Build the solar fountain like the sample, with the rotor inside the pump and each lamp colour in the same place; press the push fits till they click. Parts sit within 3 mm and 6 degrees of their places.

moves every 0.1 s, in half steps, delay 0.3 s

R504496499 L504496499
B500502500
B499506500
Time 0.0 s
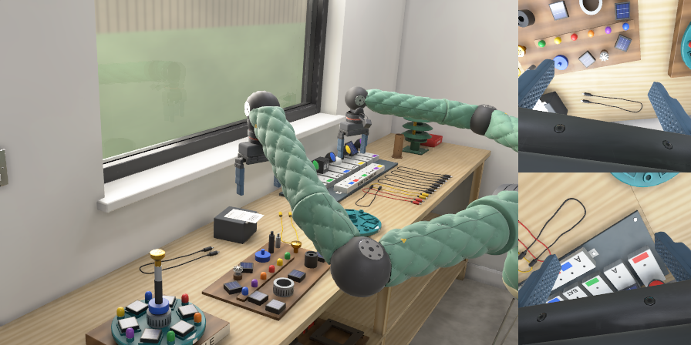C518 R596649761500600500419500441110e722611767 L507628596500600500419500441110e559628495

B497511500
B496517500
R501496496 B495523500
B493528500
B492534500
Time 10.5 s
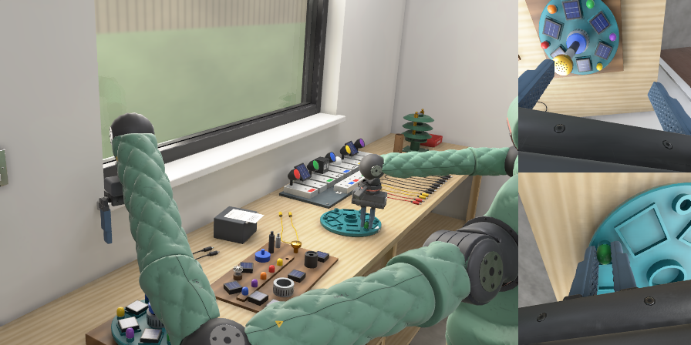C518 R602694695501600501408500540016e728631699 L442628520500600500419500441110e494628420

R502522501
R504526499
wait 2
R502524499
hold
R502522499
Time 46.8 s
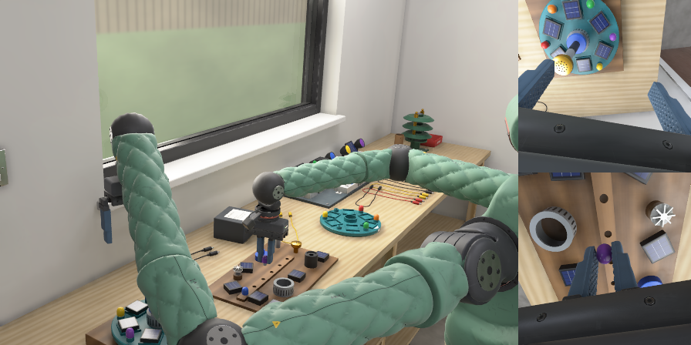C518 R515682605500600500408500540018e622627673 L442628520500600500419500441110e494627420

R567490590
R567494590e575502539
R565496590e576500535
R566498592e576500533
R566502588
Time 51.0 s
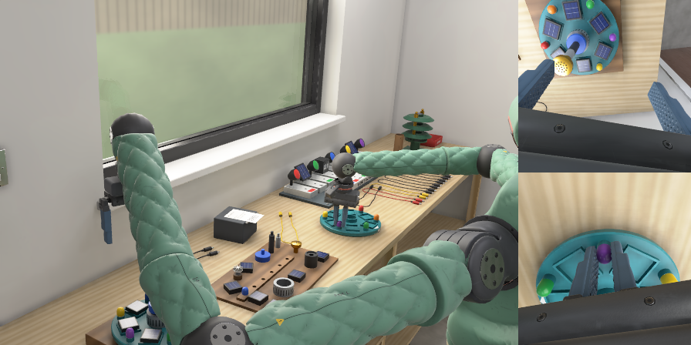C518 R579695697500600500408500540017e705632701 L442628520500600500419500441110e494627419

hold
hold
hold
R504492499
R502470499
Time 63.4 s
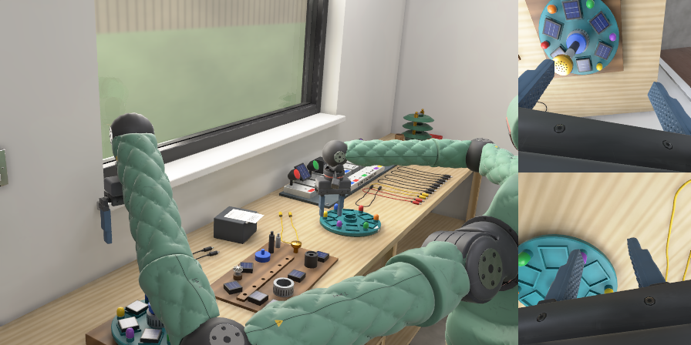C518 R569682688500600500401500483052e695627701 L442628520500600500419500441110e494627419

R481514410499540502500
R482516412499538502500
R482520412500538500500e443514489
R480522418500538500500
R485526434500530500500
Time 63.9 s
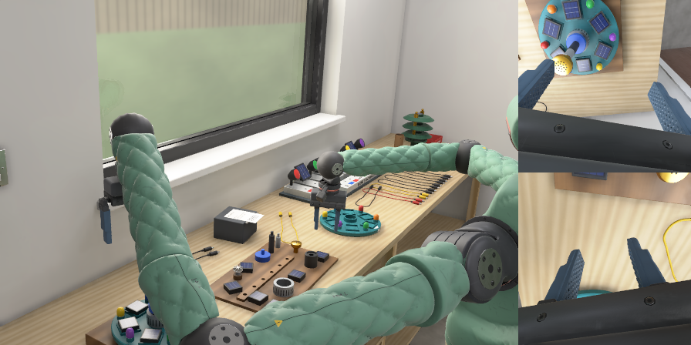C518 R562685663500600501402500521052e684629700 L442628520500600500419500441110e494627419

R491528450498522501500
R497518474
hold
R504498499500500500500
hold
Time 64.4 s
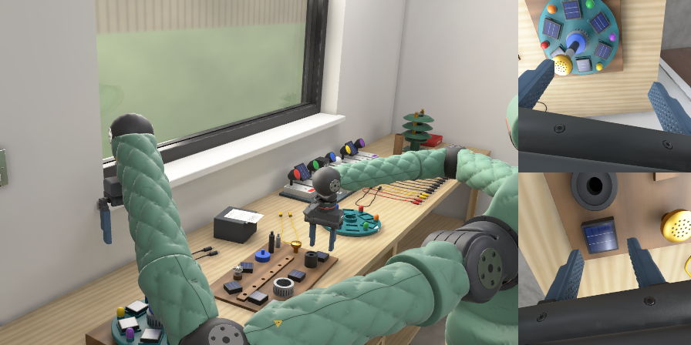C518 R558692644500600500412500548052e672633697 L442628520500600500419500441110e494627419

R502498501
R502508501
R502520501
R504522499
R502514499
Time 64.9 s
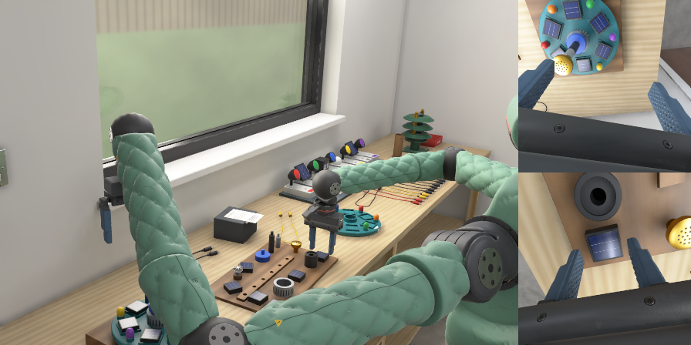C518 R558693643500600500413500550052e672634697 L442628520500600500419500441110e494627419

hold
R502500501
R502498501502500501483
hold
hold
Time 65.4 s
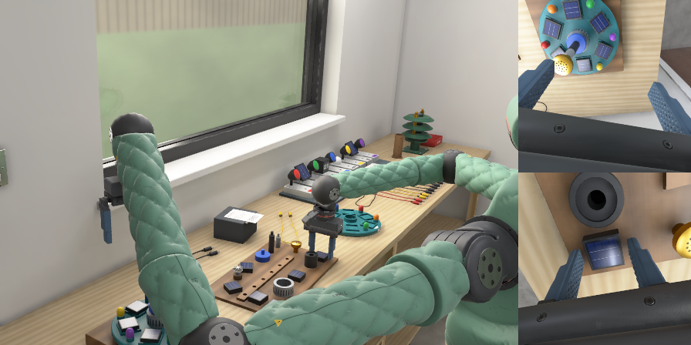C518 R557697643500600500413500550052e672637697 L442628520500600500419500441110e494627419

hold
R504492501
R507474506500496500494
R512454516500492500500
R526440536500488500500e527464509
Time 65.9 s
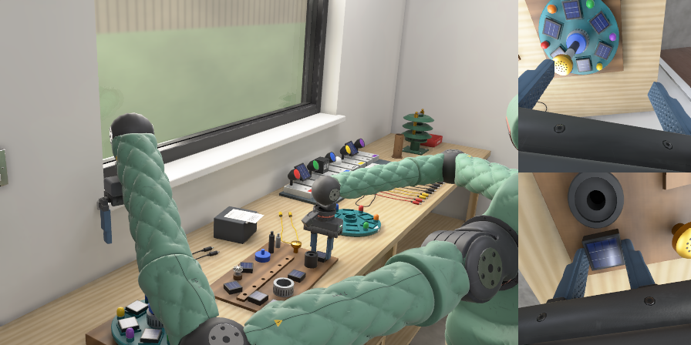C518 R557698643500600501413500550039e672637697 L442628520500600500419500441110e494627419

R538436560500484500500
R548442577498482499500
R553456582498482499500
R555470587500482500500
R555478589502480501500e562488506
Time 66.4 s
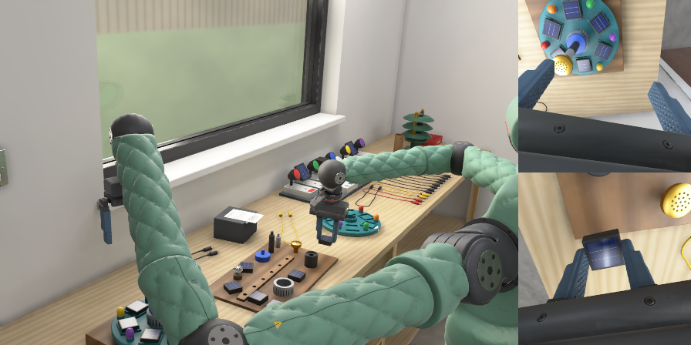C518 R562687650500600501409499542039e679630699 L442628520500600500419500441110e494628419

R556484592500480500500e565492505
R556490592500482500500e563494504
R557504590500482500500
R555510589502482501500
R553524587500482500500
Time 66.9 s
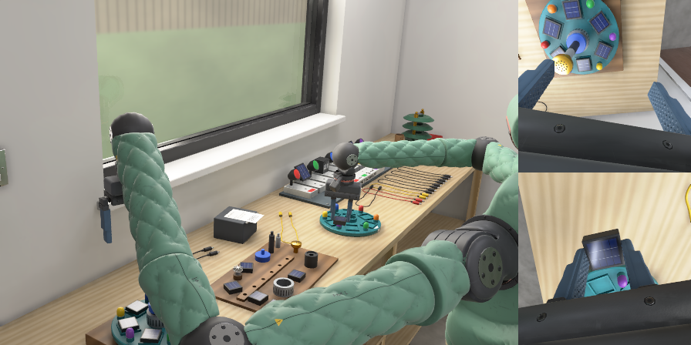C518 R577679675500600500403500524039e699626701 L442628520500600500419500441110e494627419

R546536574500484500500
R532542552500486500500e523518498
R519542528502490501500e504512499
R508526508e492510500
hold
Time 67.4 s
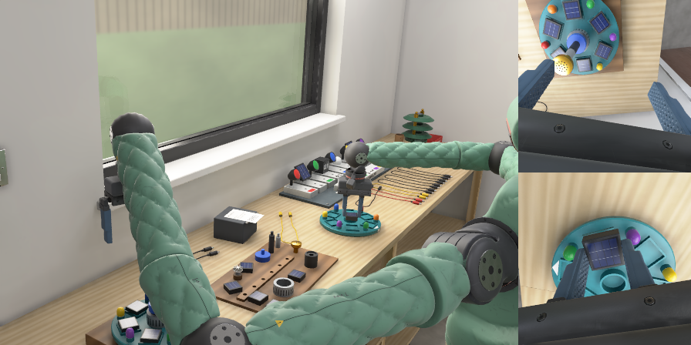C518 R589685696500600499400500509039e715629701 L442628520500600500419500441110e494628419

hold
hold
hold
hold
R502506501
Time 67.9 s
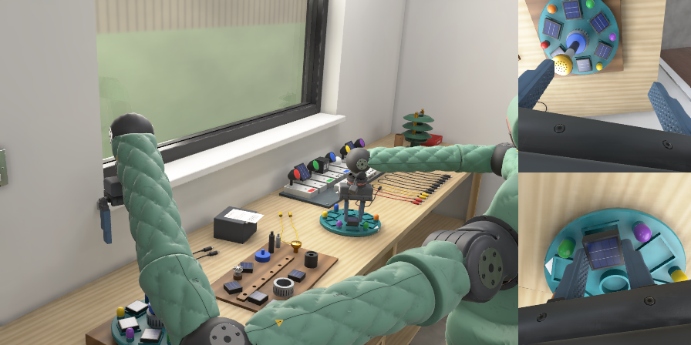C518 R590690698500600500400500506039e718630701 L442628520500600500419500441110e494627419

R504516501501500498500
R504520501
R502516501
R502512499
R502508499
R502504499
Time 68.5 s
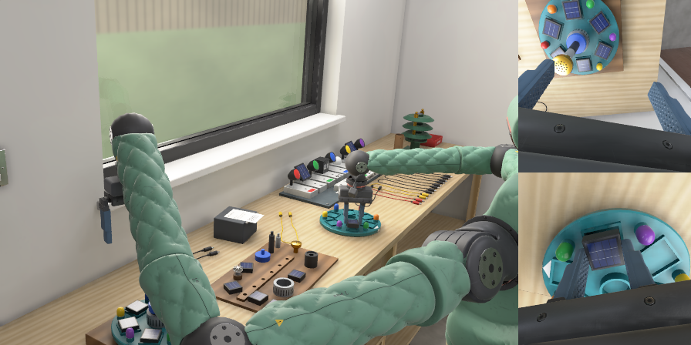C518 R591693699501600500400501506039e717632701 L442628520500600500419500441110e494627419

hold
hold
R502498501
R502498501500500500510
hold
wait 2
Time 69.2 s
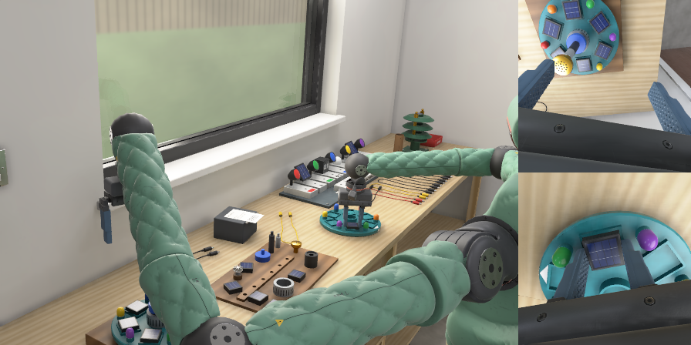C518 R591695699500600500400500506039e717633701 L442628520500600500419500441110e494627419

R502492499
R502468499
R501442496
R493422481500502500500e479470503
R479420461500506500503e464466503 Le497486503
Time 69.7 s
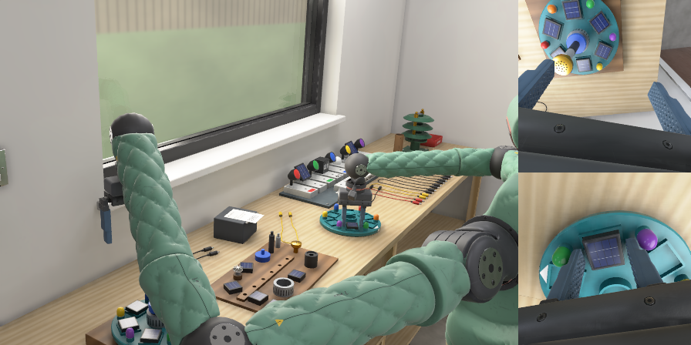C518 R591695699501600500400501506049e717633701 L442628520500600500419500441110e494627419

R462438434500510500500e445474504
R450466414500512500500e429488504
R443484404500512500500e419498501
R442492400499514502500e413502500
R444500400499514502500e412506497
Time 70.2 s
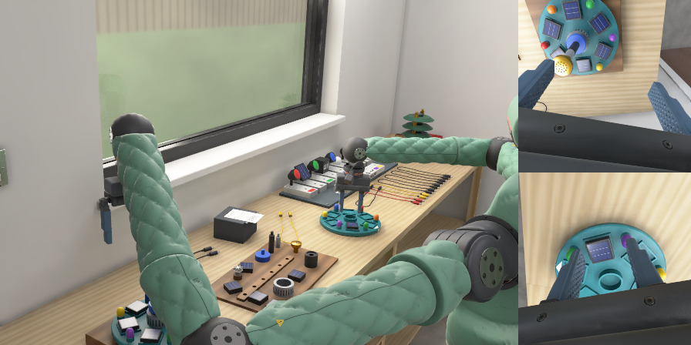C518 R585678689501600500401500511049e712626701 L442628520500600500419500441110e495627419

R444500400500514500500e408504494
R445504403498514499500e405506491
R444506400498514501500
R441510402499514502500
R441510402500514500500
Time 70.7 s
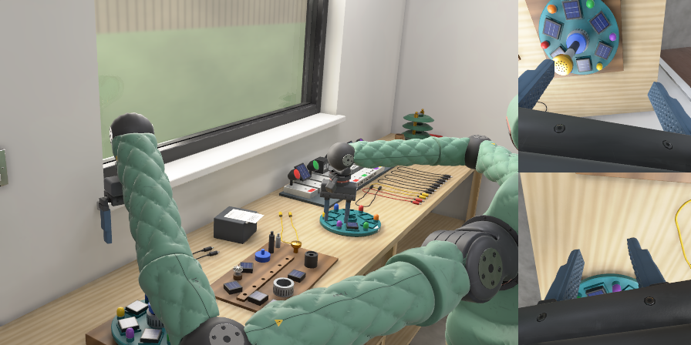C518 R569678664501600501403500523052e692624701 L442628520500600500419500441110e494627419

R443514402500514500500
R445516403499514502500e399512469
R445518405499514502500e401512467
R445522405499514502500e399518461
R447532405500514500500e400530457
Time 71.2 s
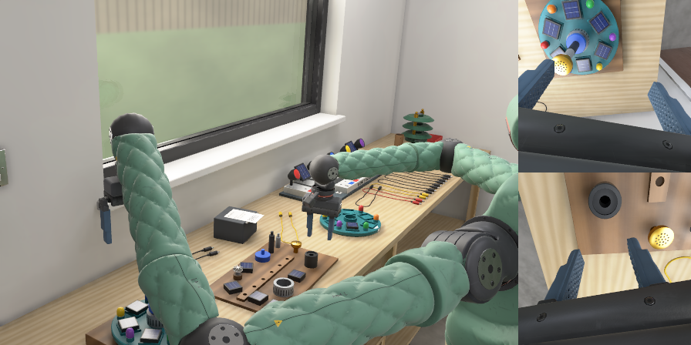C518 R554681638501600500406501535052e668627696 L442628520500600500419500441110e494627419

R448528409499512502500e405524454
R461538430499510502500e427532462
R474534456499506502500e451528473
R491522479
hold
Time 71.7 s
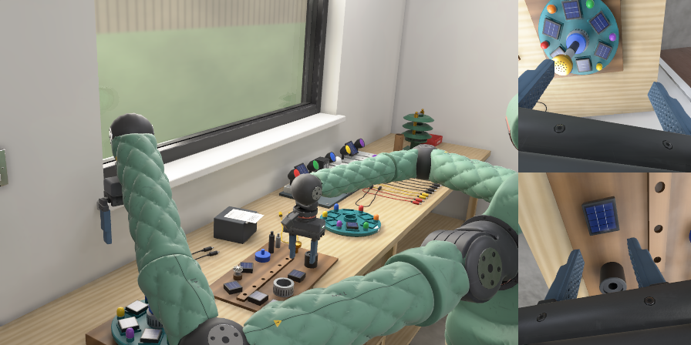C518 R539689615500600500411500546052e645631687 L442628520500600500419500441110e494627419

hold
hold
R502510501500502500500
R502520501
R502522501
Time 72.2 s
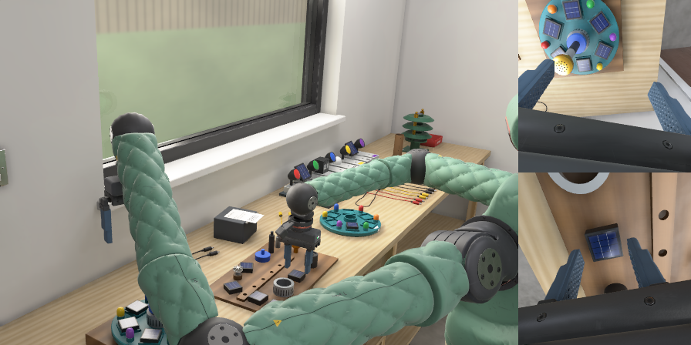C518 R537693611500600500412500548052e640634684 L442628520500600500419500441110e494627419

R502514501
hold
hold
hold
R502498499500500500483
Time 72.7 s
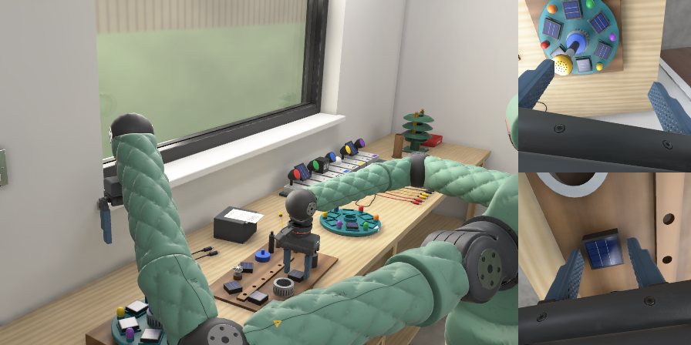C518 R537697611500600500413500549052e640636684 L442628520500600500419500441110e494627419

hold
hold
hold
R504482501
R505458505500500500494
R509432521499502502500e507466506
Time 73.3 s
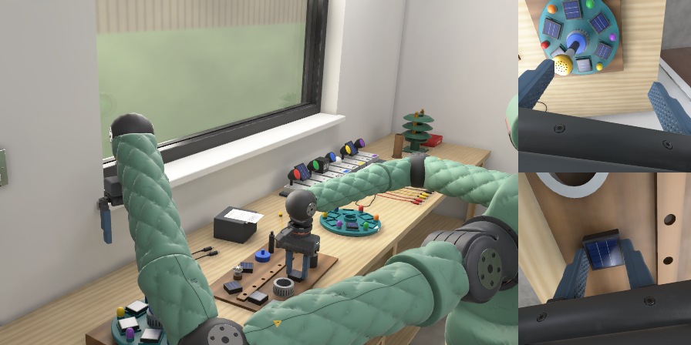C518 R537698611500600500413500549039e640637684 L442628520500600500419500441110e494627419

R517416544e523456514
R528418567500502500500
R532430583
R535446594500502500500
R536458599500502500500
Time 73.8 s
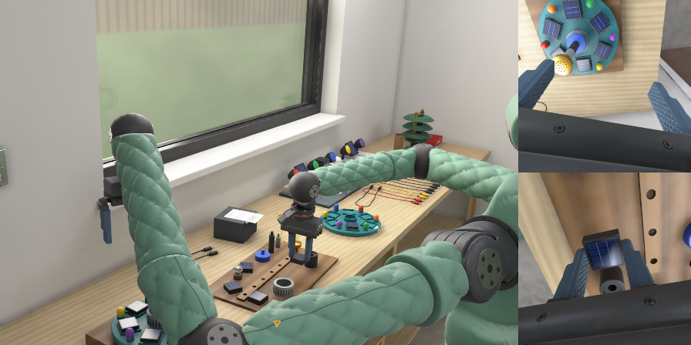C518 R539684617500600500413500549039e643630687 L442628520500600500419500441110e494627419

R537466601500502500500e562486523 Le497490505
R538474605e562490523
R538482605500502500500e559492518
R540486606
R541492608502502499500
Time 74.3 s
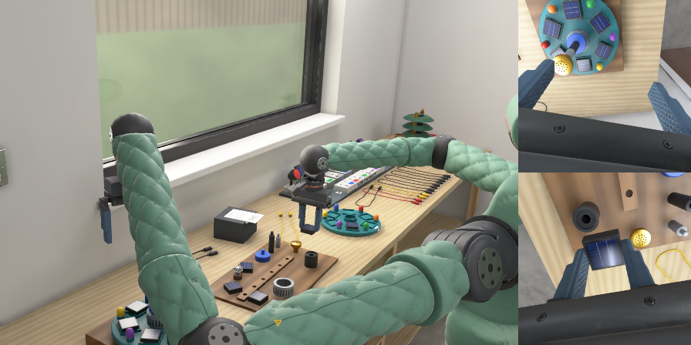C518 R547672642500600500414500551039e661623694 L442628520500600500419500441110e494627419

R540488608502502501500
R539498603500502500500
R538502605500502500500
R539504610e540506506
R538508605502502501500e536504505
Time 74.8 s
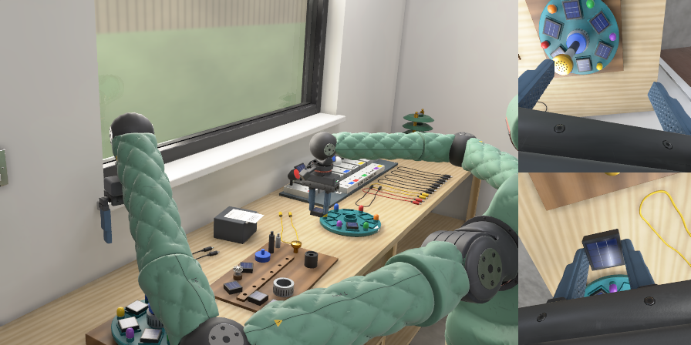C518 R557670669500600500415500552039e679622699 L442628520500600500419500441110e494627419

R538514605e536506503
R539518603500504500500e526512503
R539524603e524516502
R537526603
R536538597502502501500
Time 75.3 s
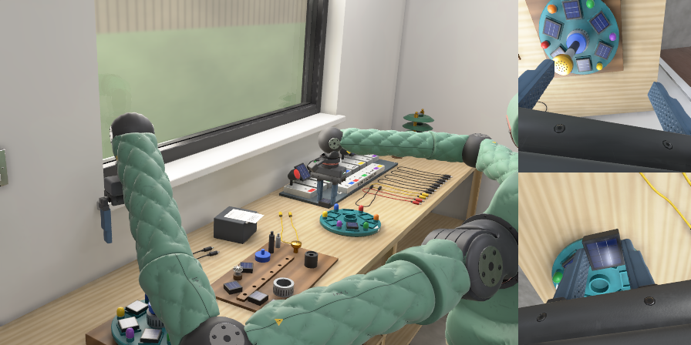C518 R565672694500600500415500553039e692623701 L442627520500600500419500441110e495627419

R536548590
R528552572
R519554546
R509538521e488518499
Re488508499
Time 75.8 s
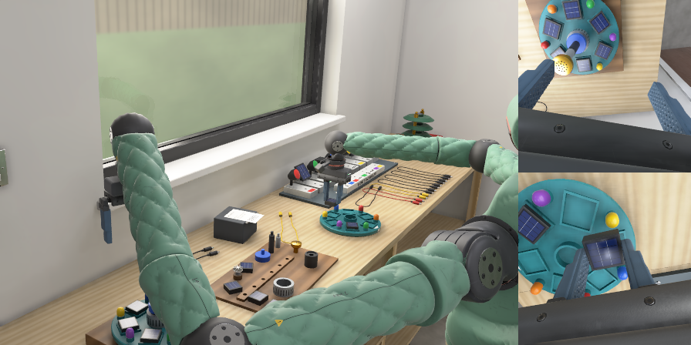C518 R574682720500600500417500555039e700628701 L442628520500600500419500441110e494627419

R504500501
hold
hold
hold
R502506499500502500500
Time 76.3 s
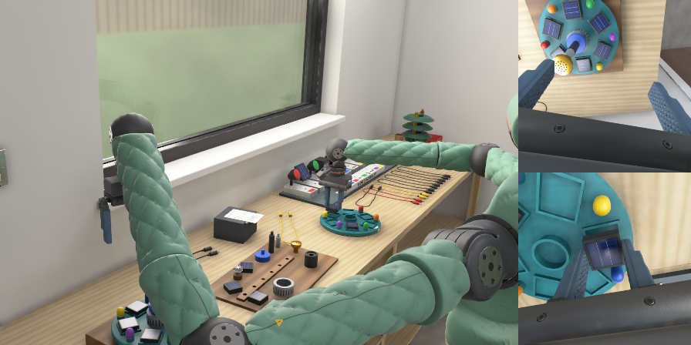C518 R577690727500600500417500555039e702631701 L442628520500600500419500441110e495627419

R502516499
R502518499
R502514501
R502510501
R502508499
R502504499
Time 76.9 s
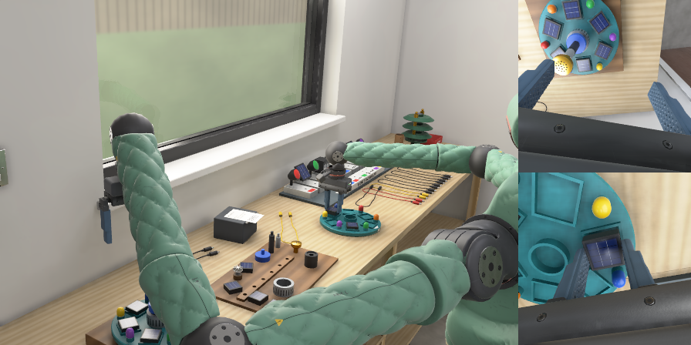C518 R577693726500600500417500556039e701633701 L442628520500600500419500441110e495627419

hold
hold
R502498499500500500510
hold
hold
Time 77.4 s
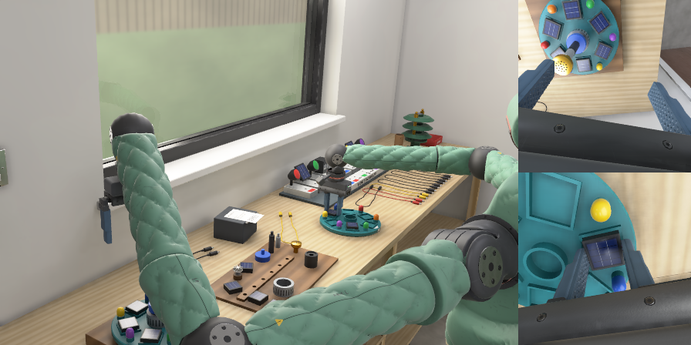C518 R577695727500600500417500556039e701634701 L442628520500600500419500441110e495627419

hold
R501484496
R496458491500498500500e485482500
R482436474500494500503e475472500
R464428449500490500500e457470499
R449436426500488500500
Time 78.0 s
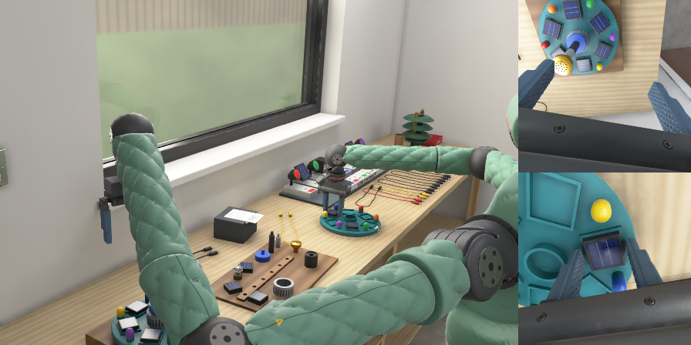C518 R577695726500600500417500556049e701634701 L442628520500600500419500441110e495627419

R440452414500488500500
R435462408500486500500
R436472406500486500500e426490491
R435476404499486502500e420490489
R436480406499488502500e419496487
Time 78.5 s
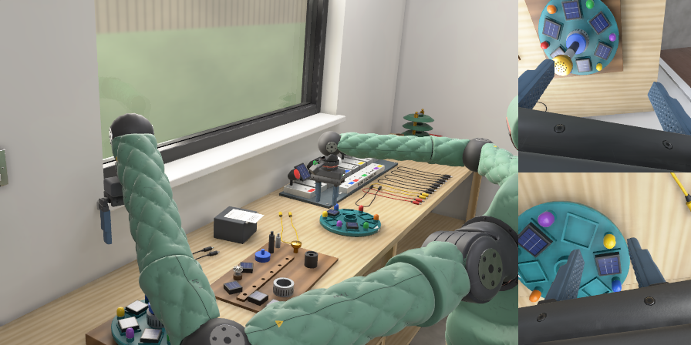C518 R566680713500600500413500549052e693627701 L442628520500600500419500441110e494627419

R436486404500486500500e415504484
R435490404500486500500e413502479
R434492406500486500500e407504475
R434494406498488499500e410506474
R433496403498486501500e407506469
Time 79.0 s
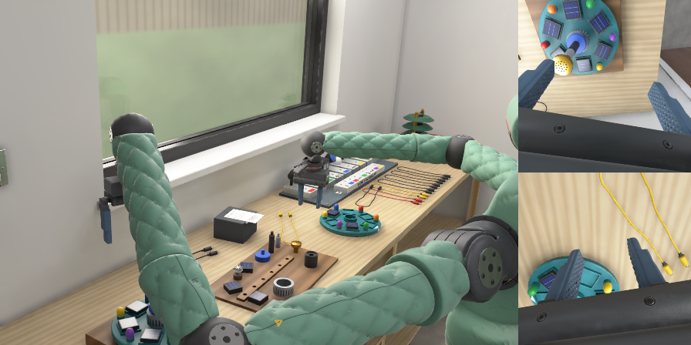C518 R549675689500600501408500538052e676624698 L442628520500600500419500441110e494627419

R438500407499486502500e410506466
R435506402500486500500e406510463
R435508404500488500500e406510458
R435508408499488502500e409508455
R438514407499486502500e408512451
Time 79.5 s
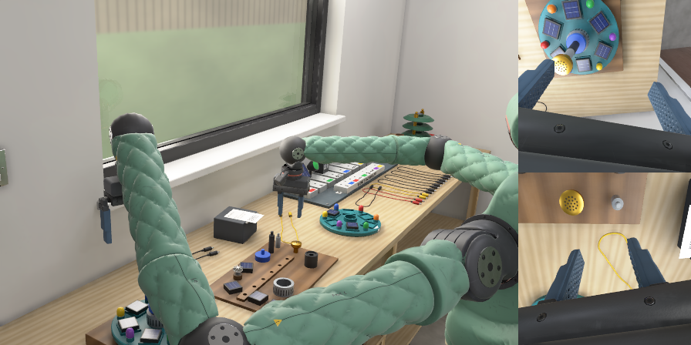C518 R532674665500600500404500526052e655624692 L442628520500600500419500441110e494627419

R438518407499486502500
R437524409500486500500
R439534411500486500500
R442544416501486502500e417528439
R454552432499488502500e435532448
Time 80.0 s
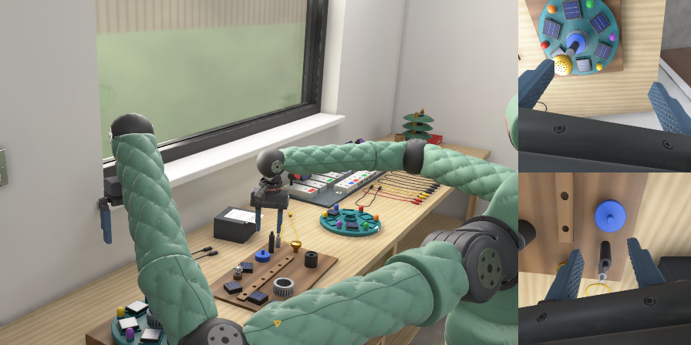C518 R514678640500600500401500515052e634625682 L442628520500600500419500441110e494627419

R472550457499492502500e453530460
R489538480e470532473
R499514496e483518485
R503502497
hold
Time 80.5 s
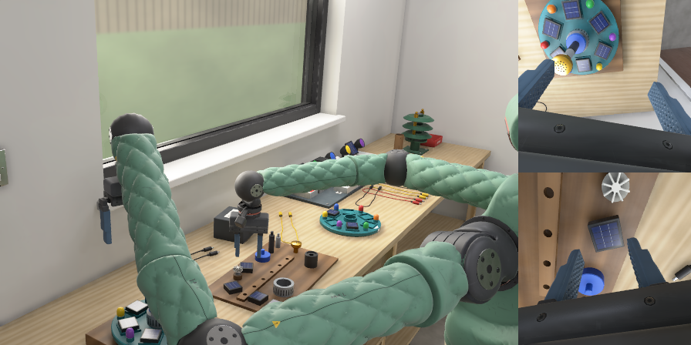C518 R501689622500600500400500505052e618631670 L442628520500600500419500441110e494627419

hold
hold
R502510499500498500500
R502520499
R502522499
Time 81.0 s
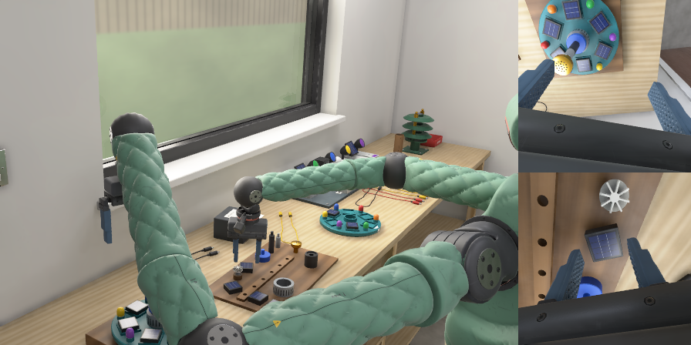C518 R500693621500600500400500504052e618633669 L442628520500600500419500441110e494627419

R502512501
R502504501
hold
hold
R504496501500500500483
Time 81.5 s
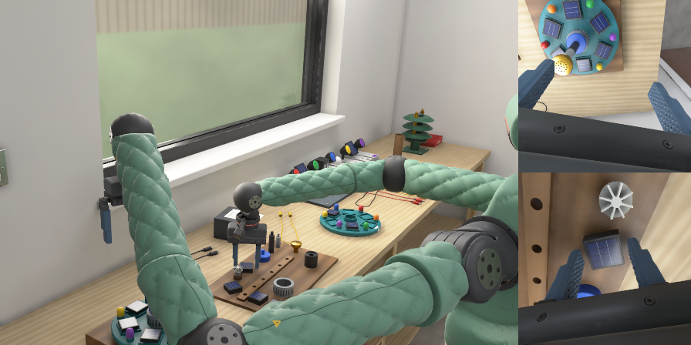C518 R500697621500600500400500503052e618635669 L442628520500600500419500441110e494627419

hold
hold
R502496499
hold
hold
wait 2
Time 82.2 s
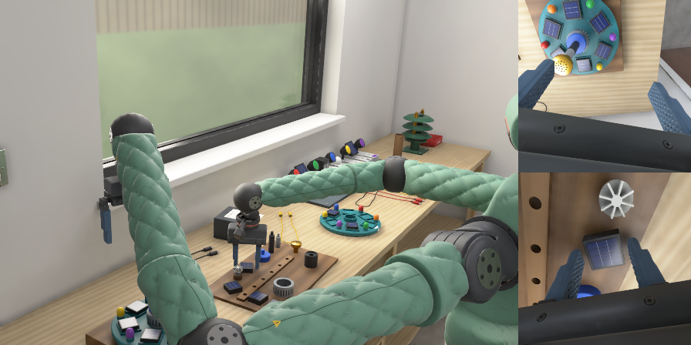C518 R500697621500600500400500503052e618636669 L442628520500600500419500441110e494627419

hold
R502498499500500500494
R504482501
R505456503500498500500
R516426517500494500500e501466504
R531412531500490500500e518458517
R548412552500488500500
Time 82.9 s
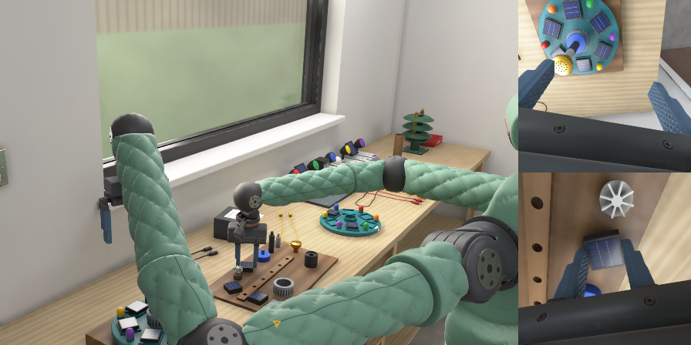C518 R500696621500600500400500503039e618635669 L442628520500600500419500441110e494627419

R561424568500488500500
R571448577500488500500e561480543 Le497494503
R573458584500488500500e567484545
R576468589500488500500e572488542
R578480587501488498500e576498541
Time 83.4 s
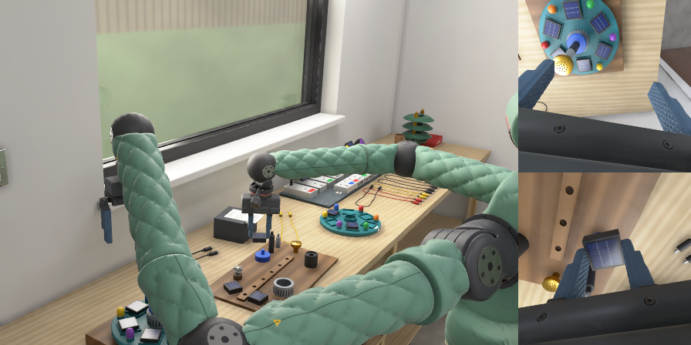C518 R510676633500600500400500494039e627625677 L442628520500600500419500441110e495626419

R580490588501486498500e575504537
R578488589500486500500e574500534
R581500592500488500500e578512533
R580500590500488500500e575510528
R579512585501488498500e574512524
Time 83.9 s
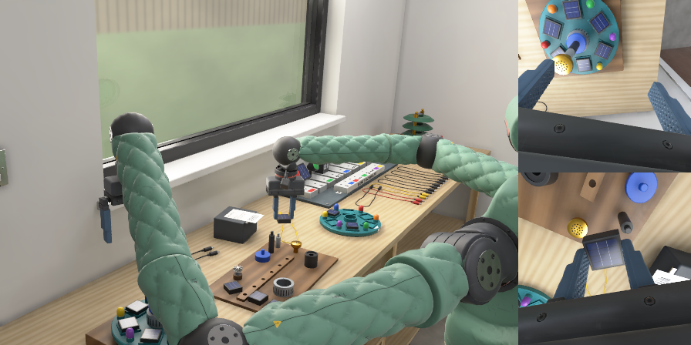C518 R529671655500600501402500482039e649622689 L442628520500600500419500441110e494627419

R578514587500486500500e571514521
R576512589500486500500e572514519
R576518587500488500500e570516517
R577526585500488500500e569518512
R575530584500488500500e568520510
